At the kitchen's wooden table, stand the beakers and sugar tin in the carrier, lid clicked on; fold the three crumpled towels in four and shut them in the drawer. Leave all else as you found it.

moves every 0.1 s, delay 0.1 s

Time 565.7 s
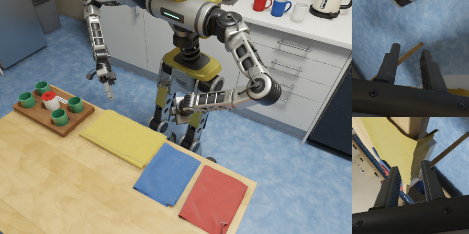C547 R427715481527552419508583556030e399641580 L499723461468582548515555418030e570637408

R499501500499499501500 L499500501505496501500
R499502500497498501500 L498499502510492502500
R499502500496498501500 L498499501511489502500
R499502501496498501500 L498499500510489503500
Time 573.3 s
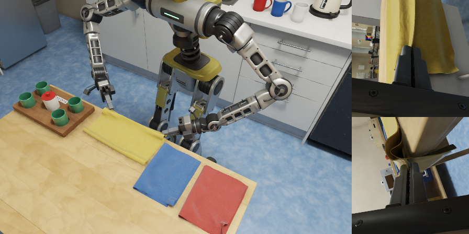C547 R428722471539527412490596525002e399654567 L488722434404526492526596504002e601669450

R498491498506505496500 L499491498507495497500
R498489497507507495500 L499488497508494497500
R498486496508508493500 L498486497510493497500
R497484496509509492500 L498485497511491497500
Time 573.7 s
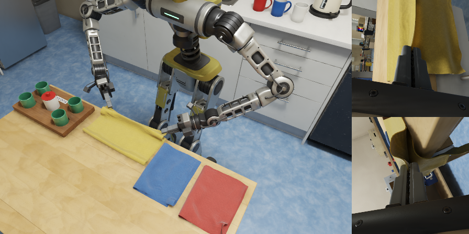C547 R427717470534532411500594534002e398650571 L487717433406532487530594517002e603668452

R497484496509509492500 L498484497512491496500
R497483497510509492500 L498483497512491495500e500507517
R497483496510509492500 L498482496512491495500e497510518
R498483496510509492500 L498482496512491496500
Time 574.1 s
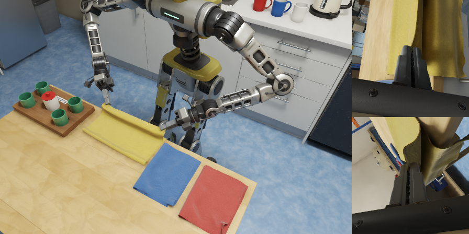C547 R426711468527540412515588544002e398647574 L486711432410540482532588535002e604670457

R497482495511509493500 L497482495511491495500
R496481495511508493500 L497481493511492494500
R494479493512506495500 L496480492511494492500
R493478490514504496500e492492487 L495479491511496490500
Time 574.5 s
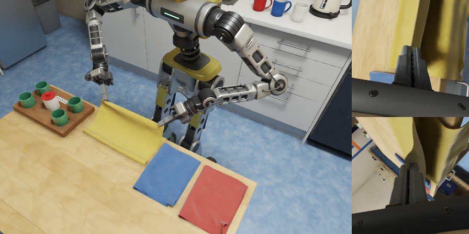C547 R425703466522550416531578555002e401650579 L485703430416550479533578553002e601675462

R493478490515503496500 L495478490511497489500
R493478490516503497500 L495478489511497488500
R494477490516503497500 L495478490511497488500
R493477490515503497500 L496478490511497488500
